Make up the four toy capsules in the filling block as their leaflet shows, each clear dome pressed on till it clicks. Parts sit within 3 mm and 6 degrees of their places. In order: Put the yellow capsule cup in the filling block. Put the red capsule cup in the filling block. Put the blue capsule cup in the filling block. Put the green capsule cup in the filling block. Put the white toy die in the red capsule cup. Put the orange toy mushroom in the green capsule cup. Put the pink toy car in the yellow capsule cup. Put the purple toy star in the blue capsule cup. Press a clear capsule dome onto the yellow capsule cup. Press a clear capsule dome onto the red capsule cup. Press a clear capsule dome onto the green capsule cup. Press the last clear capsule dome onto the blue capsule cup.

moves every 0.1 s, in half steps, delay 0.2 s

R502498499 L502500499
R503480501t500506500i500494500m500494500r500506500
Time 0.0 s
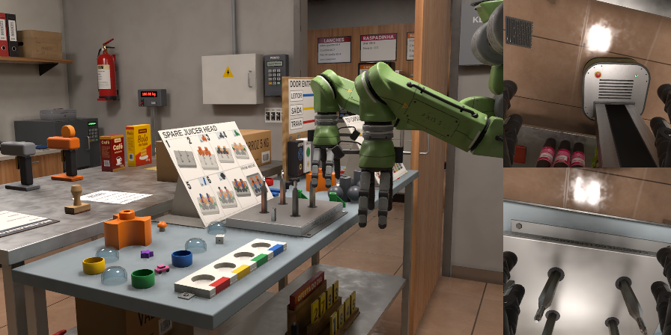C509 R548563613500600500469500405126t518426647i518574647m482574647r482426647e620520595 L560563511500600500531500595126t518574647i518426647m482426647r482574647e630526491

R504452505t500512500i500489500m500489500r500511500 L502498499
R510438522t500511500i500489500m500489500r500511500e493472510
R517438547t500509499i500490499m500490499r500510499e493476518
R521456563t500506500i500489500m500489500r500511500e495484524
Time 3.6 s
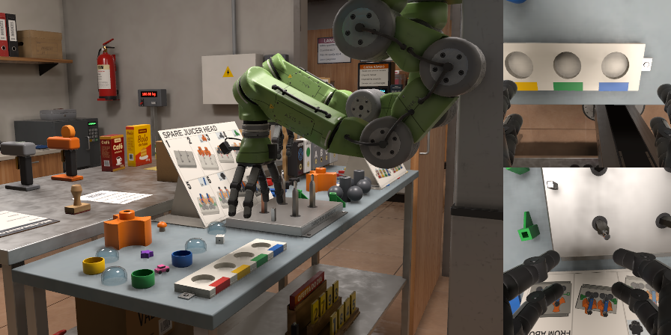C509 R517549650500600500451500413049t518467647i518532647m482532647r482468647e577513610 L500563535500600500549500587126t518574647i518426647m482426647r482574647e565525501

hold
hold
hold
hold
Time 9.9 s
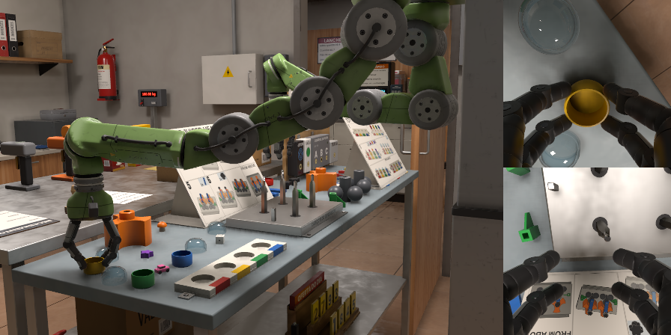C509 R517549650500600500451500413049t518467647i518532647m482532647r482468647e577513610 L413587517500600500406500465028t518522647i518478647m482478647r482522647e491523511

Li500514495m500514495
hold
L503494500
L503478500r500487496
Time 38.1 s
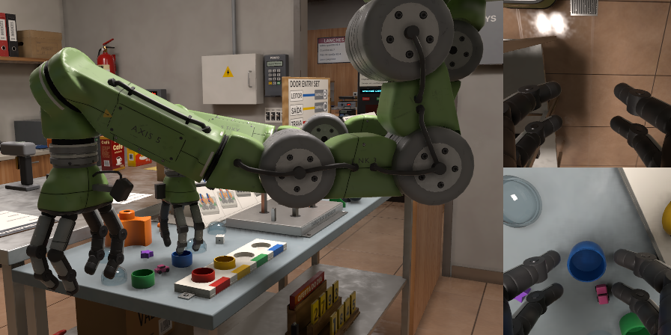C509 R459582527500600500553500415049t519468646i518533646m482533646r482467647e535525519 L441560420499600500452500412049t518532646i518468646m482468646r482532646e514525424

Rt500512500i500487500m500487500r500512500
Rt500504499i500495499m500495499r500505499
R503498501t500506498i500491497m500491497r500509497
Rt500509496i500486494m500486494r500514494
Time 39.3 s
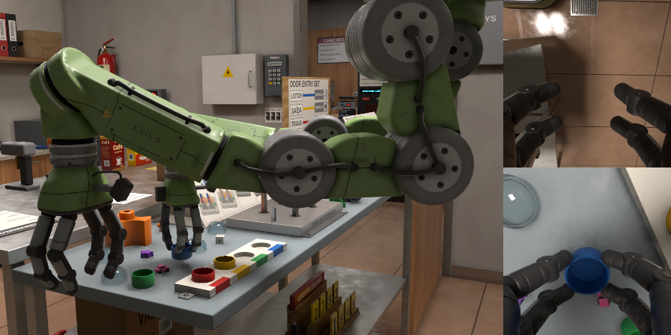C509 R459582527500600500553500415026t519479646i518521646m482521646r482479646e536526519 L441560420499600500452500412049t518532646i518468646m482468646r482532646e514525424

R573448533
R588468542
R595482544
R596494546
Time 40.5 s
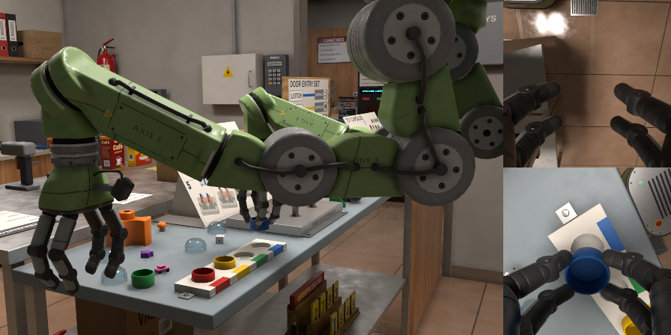C509 R502575547499600500553500415026t519479646i518521646m482521646r482479646e571530521 L441560420499600500452500412049t518532646i518468646m482468646r482532646e514525424

hold
hold
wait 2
R503500498
hold
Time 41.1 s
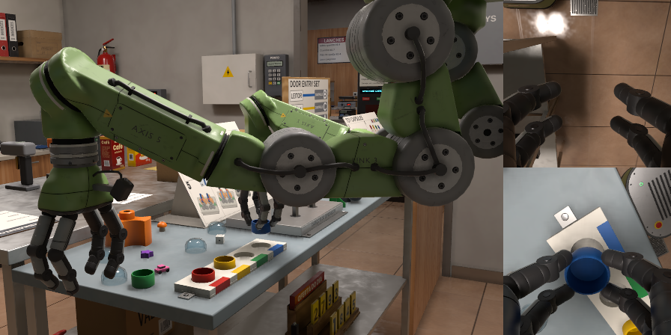C509 R502575547500600500553500415026t519479646i518521646m482521646r482479646e572531521 L441560420499600500452500412049t518532646i518468646m482468646r482532646e514525424

hold
hold
R501518502
R501536502
R503538501
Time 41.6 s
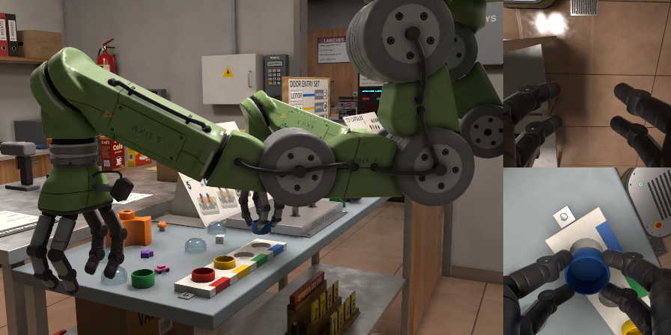C509 R502575547500600500553500415026t519479646i518521646m482521646r482479646e572531520 L441560420499600500452500412049t518532646i518468646m482468646r482532646e514525424

R503532501
R503526501
R503520501t500507497i500490497m500491497r500511496
R502510499t500502499i500497499m500497499r500504499
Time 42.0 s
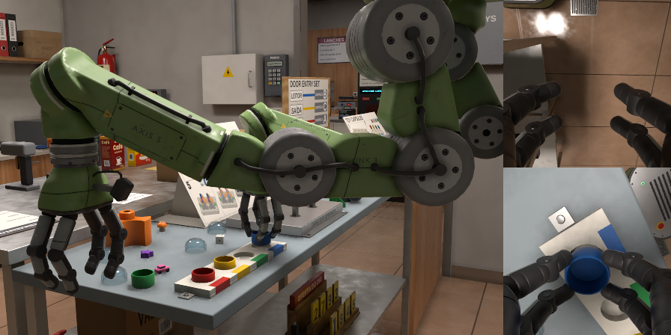C509 R502583547500600500553500415026t519479646i518521646m482521646r482479646e573535520 L441560420499600500452500412049t518532646i518468646m482468646r482532646e514525424

Rt500499500i500501500m500501500r500499500
Rt500499500i500501500m500501500r500499500
Rt500498500i500501500m500501500r500498500
Rt500498500i500502500m500502500r500498500
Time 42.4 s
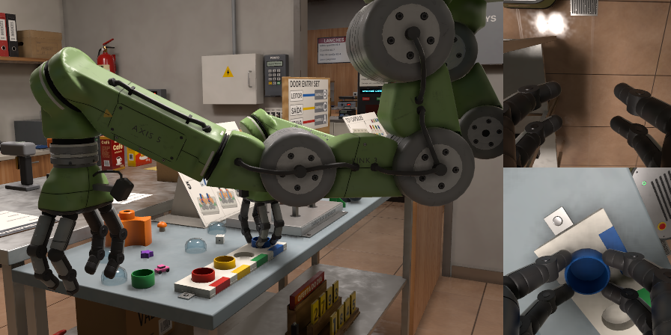C509 R502586547500600500553500415029t519478646i518523646m482522646r482478646e573537520 L441560420499600500452500412049t518532646i518468646m482468646r482532646e514525424

Rt500494500i500506500m500506500r500494500
Rt500491500i500509500m500509500r500491500
Ri500507500
hold
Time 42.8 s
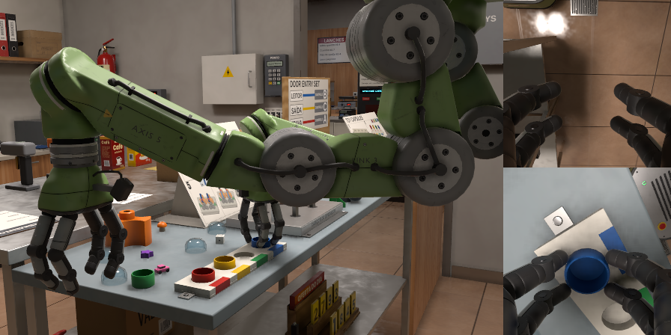C509 R502586547500600500553500415037t519473646i518527646m482526646r482474646e573537520 L441560420499600500452500412049t518532646i518468646m482468646r482532646e514525424

hold
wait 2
R503482501 L504500531
R501464502500502500500t499502500i500498500m500498500r500502500 L504502563
R494446509500512500500t499508500i500492500m500492500r500508500e481478508 L504504589
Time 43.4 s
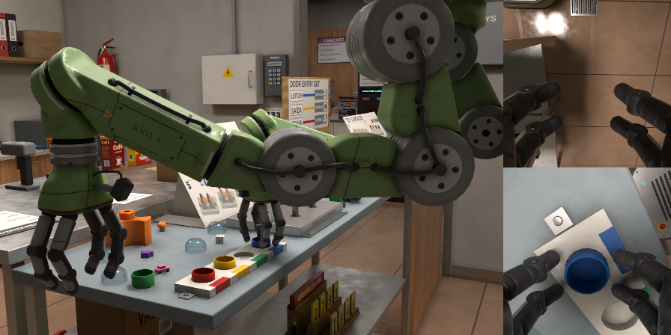C509 R502586547500600500553500415049t519468646i518532646m482532646r482468646e573537520 L441560420499600500452500412049t518532646i518468646m482468646r482532646e514525424

R482438519500526500500t500501500i500498500m500498500r500502500e467476515 L505506600
R461452538500542500500t500504499i500493499m500493499r500507499e444480528 L505506605e496506519
R442472554500552500500t500503500i500497500m500497500r500503500 L504504606
R434490559500554500500i500496501m500496501r500504501 L505504608
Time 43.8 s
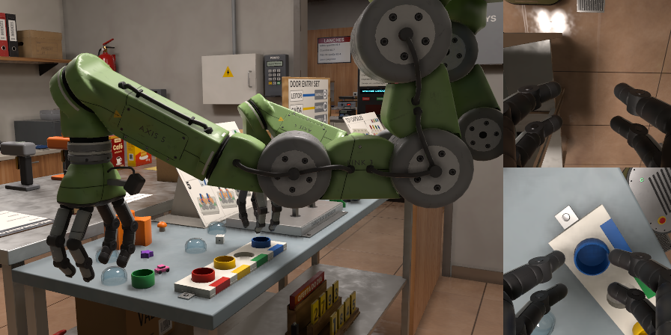C509 R500576549500600500545500411039t518472646i518528646m482528646r482472646e570532522 L442562437499600499452499412049t518532646i518468646m482468646r482532646e514527429

R435500558500552500500t500503501i500497501m500497501r500503501e456496525 L505506608e487498538
R449512549501548502500t500500501i500499500m500499500r500501500e469492518 L505506605e488488539
R464518536501538502500t500505499i500492498m500493498r500508498 L507504604e485484542
R481514518500522500500t500502500i500499500m500499500r500502500 L507508604e483488543
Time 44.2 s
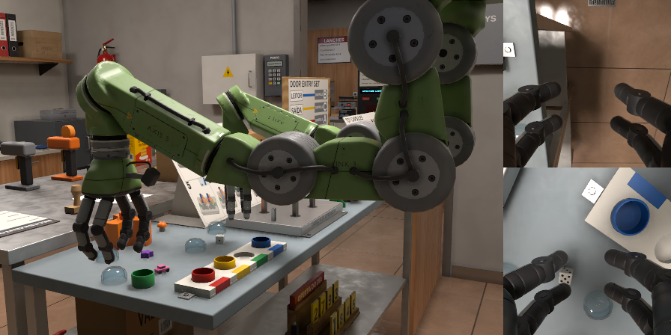C509 R487573561501600500508500400033t518475646i518524647m482524647r482476647e555529530 L443563460500600499452499412049t518532646i518468646m482468646r482532646e512527437

R494506506t500504499i500495499m500496499r500505499e489502505 L506514602e481496547
Rt500500501i500502501m500502501r500498501 L503524597
L503536587
L504548563
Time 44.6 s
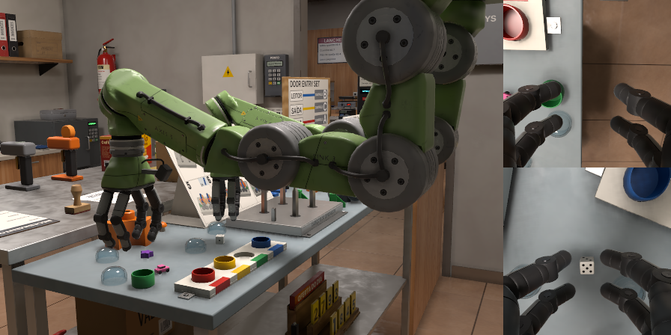C509 R481575566501600500490500401026t518478646i518520646m482521646r482480646e549528533 L444565483500600499452499412049t518532646i518468646m482468646r482532646e509524447

L502554535
L502536513
hold
L502500496
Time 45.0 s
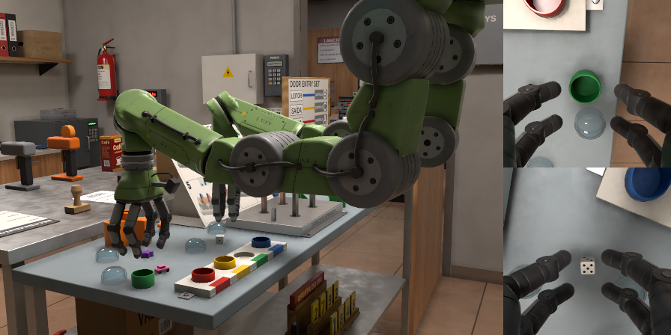C509 R481576566500600500490500401027t518478647i518521647m482522647r482479647e550528533 L444575497500600499452499412049t518532646i518468646m482468646r482532646e506529454

hold
hold
hold
L501498497
